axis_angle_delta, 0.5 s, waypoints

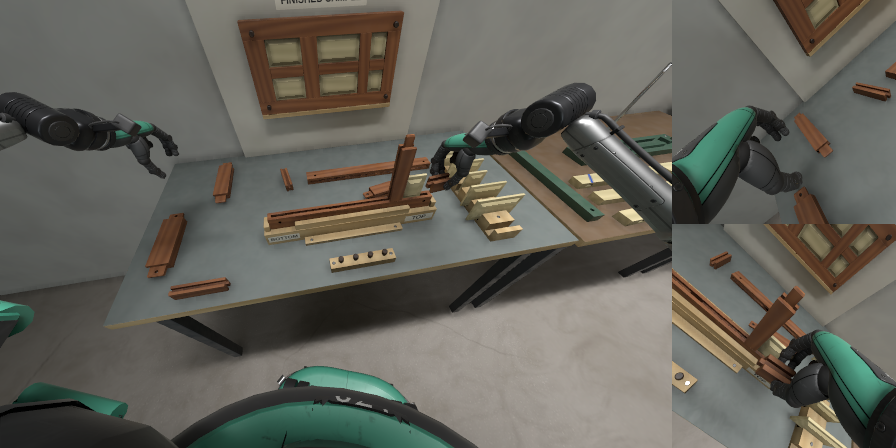R 554 -158 979, -2 2 -100, 88 48 -1, 20, tips 17 33 125, 23 69 125, 4 68 123, -10 40 66, -22 39 60. L 505 508 994, 18 3 -98, -97 -17 -18, 56, tips 15 -11 125, 23 -82 125, 6 -82 125, -10 -40 66, -21 -39 60. Base. Head 10 46. Camera 120 13 1319, 62 12 -78, 17 -99 -2

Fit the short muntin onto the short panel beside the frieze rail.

right position: 7.6 1.9 -0.8; rotation: -0.10 -0.03 -0.99 5.4; gripper: 0.6; thumb: 0.1 2.4 -0.9; index: -0.1 -1.2 -0.3; middle: 0.0 -1.0 -0.4; ring: 0.0 0.0 0.0; little: 0.0 0.0 0.0
left position: 0.0 0.0 -0.1; gripper: 5.6; thumb: 0.0 0.0 0.0; index: 0.0 0.0 0.0; middle: 0.0 0.0 0.0; ring: 0.0 0.0 0.0; little: 0.1 -0.1 -0.1
base: 0.0 0.0 0.0
